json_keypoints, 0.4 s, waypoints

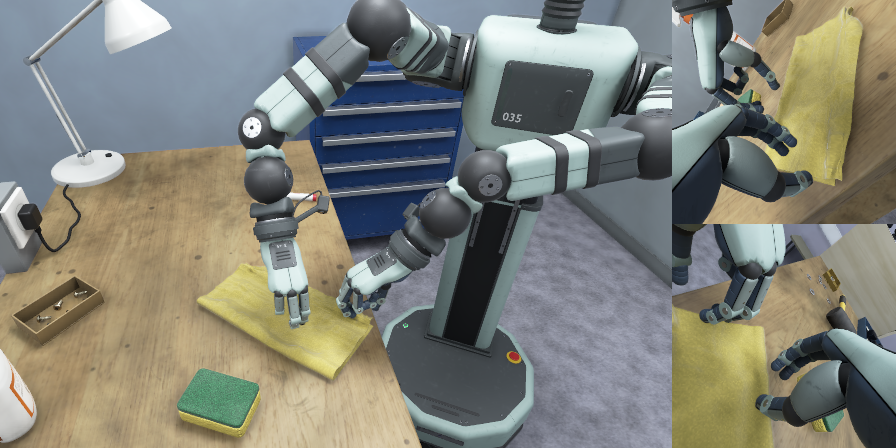R 582 -294 966, 2 0 -100, 80 60 2, 27, tips 13 19 104, 20 59 106, 5 59 105, -8 34 55. L 527 -200 956, 3 -4 -100, -60 80 -5, 27, tips 13 -19 105, 20 -59 105, 5 -59 105, -9 -33 56. Camera 990 -86 1472, -76 -27 -60, -35 94 2
{"right": {"points": [579.7, -294.4, 1086.4, 563.5, -308.5, 966.1, 600.9, -280.2, 966.8], "thumb": [12.6, 19.5, 104.4], "index": [19.5, 59.0, 105.6], "middle": [5.4, 59.0, 105.0], "ring": [-8.0, 33.8, 55.2]}, "left": {"points": [523.2, -196.0, 1075.4, 513.3, -181.4, 954.4, 541.2, -219.1, 956.7], "thumb": [12.6, -19.3, 104.6], "index": [19.7, -58.5, 105.2], "middle": [5.5, -59.1, 105.1], "ring": [-8.6, -33.4, 55.7]}}

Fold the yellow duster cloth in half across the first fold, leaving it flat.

{"right": {"points": [624.8, -224.7, 1080.6, 616.3, -246.1, 960.6, 635.6, -203.4, 960.7], "thumb": [12.6, 19.8, 104.0], "index": [20.2, 59.1, 105.6], "middle": [5.3, 59.6, 104.9], "ring": [-8.0, 33.8, 55.3]}, "left": {"points": [526.9, -194.5, 1070.6, 522.6, -175.6, 949.8, 532.6, -221.9, 951.5], "thumb": [12.5, -20.1, 104.2], "index": [19.7, -58.7, 105.2], "middle": [5.3, -58.9, 105.1], "ring": [-8.6, -33.3, 55.3]}}
